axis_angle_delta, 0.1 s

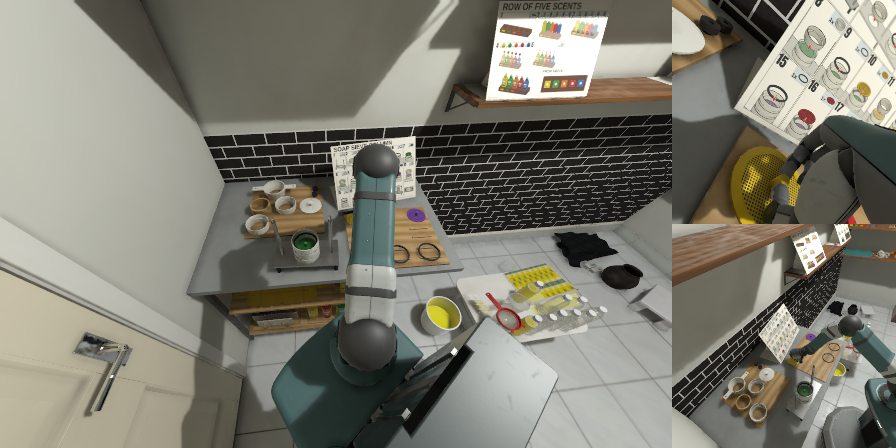R 500 -415 816, 4 -4 -100, 71 -70 6, 1, tips 18 34 106, 19 56 108, 6 44 69. Base. Head -39 49. Camera 1 123 1598, 51 -42 -75, -63 -77 0

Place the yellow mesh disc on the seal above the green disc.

position: 0.0 0.0 0.2; gripper: 0.0; thumb: 0.1 0.7 -0.3; index: 0.1 -0.7 -0.3; middle: 0.0 0.0 -0.2
base: 0.0 0.0 0.0
